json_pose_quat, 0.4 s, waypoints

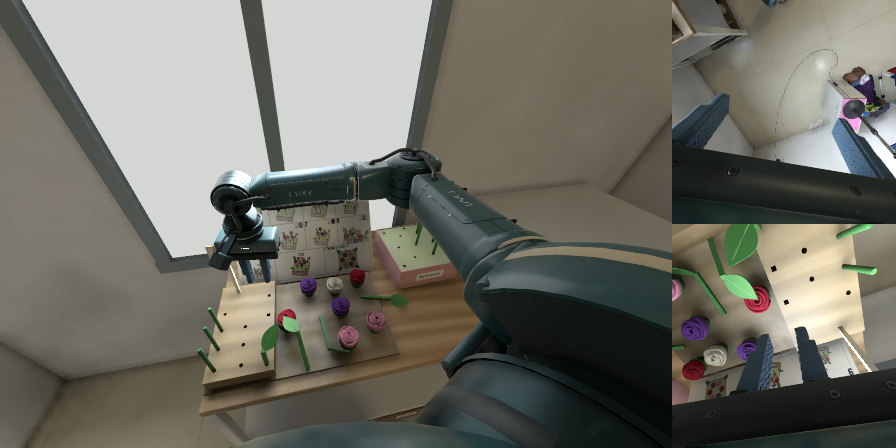R 480 -114 188, 0 0 -100, 53 85 0, 26. L 268 337 359, 0 -1 -100, -48 88 0, 110. Base. Head -36 37. Camera 100 -51 594, 65 -46 -60, -58 -81 0
{"right": {"position": [0.480, -0.114, 0.188], "rotation": [0.002, -0.275, -0.961, 0.001], "gripper": 0.026}, "left": {"position": [0.268, 0.337, 0.359], "rotation": [0.002, 0.245, -0.970, 0.003], "gripper": 0.110}, "base": [0.000, 0.000, 0.000], "head": [-0.621, 0.647]}

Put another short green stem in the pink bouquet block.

{"right": {"position": [0.507, -0.004, 0.163], "rotation": [-0.002, -0.216, -0.976, 0.000]}}
